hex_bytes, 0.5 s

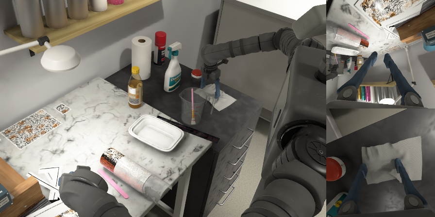R 314 1029 1364, 16 98 14, 66 0 -75, 90. L -194 760 563, -26 71 66, -96 -24 -12, 22. Camera 1047, 4 65 76, 100 -6 0

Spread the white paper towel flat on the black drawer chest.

7E87C780081A7E879346B800800800800800800D26
